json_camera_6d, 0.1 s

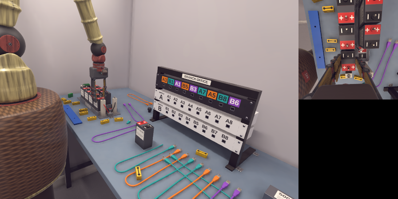R -296 -12 995, -9 94 33, 77 -15 62, 48. Base. Camera 440, 9 -94 -33
{"arm": {"position": [-0.296, -0.012, 0.995], "rotation": [-0.628, -0.309, 0.715, 0.774, -0.147, 0.616], "gripper": 0.048}, "base": [0.000, 0.000, 0.000]}

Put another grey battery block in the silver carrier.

{"arm": {"position": [-0.297, -0.011, 0.995], "rotation": [-0.627, -0.308, 0.716, 0.775, -0.147, 0.615], "gripper": 0.061}, "base": [0.000, 0.000, 0.000]}
